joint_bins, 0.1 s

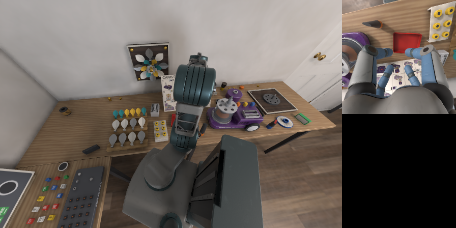R joints 112 -29 -8 124 1 64 -57, 31 -426 238, -1 -1 -100, 90 -44 0, 51, tips 0 -35 157, 35 0 157, 0 35 157, -35 0 157. Torso joints 577. Base. Head -69 52. Camera -33 93 782, 22 -57 -79, -93 -36 0

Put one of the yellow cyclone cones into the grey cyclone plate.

119 123 125 142 127 117 136 81 128 128 128 128 128 128 128 128 128 128 128 128 128 128 128 128 128 128
